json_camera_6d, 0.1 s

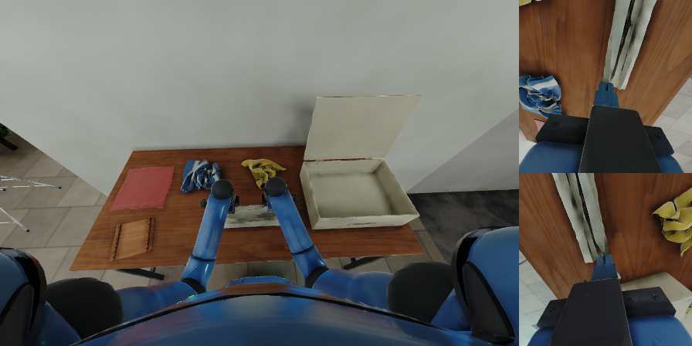R 53 149 797, -1 44 90, -5 -90 44, 3. L -128 157 790, -1 44 90, 5 90 -44, 2. Base. Camera 858, 0 -60 -80
{"right": {"position": [0.053, 0.149, 0.797], "rotation": [-0.999, 0.039, -0.029, -0.048, -0.897, 0.440], "gripper": 0.003}, "left": {"position": [-0.128, 0.157, 0.790], "rotation": [0.999, -0.038, 0.026, 0.046, 0.897, -0.440], "gripper": 0.002}, "base": [0.000, 0.000, 0.000]}

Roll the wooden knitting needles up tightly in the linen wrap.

{"right": {"position": [0.054, 0.166, 0.781], "rotation": [-0.999, 0.040, -0.028, -0.048, -0.904, 0.425], "gripper": 0.002}, "left": {"position": [-0.127, 0.175, 0.774], "rotation": [0.999, -0.039, 0.025, 0.046, 0.904, -0.424], "gripper": 0.003}, "base": [0.000, 0.000, 0.000]}
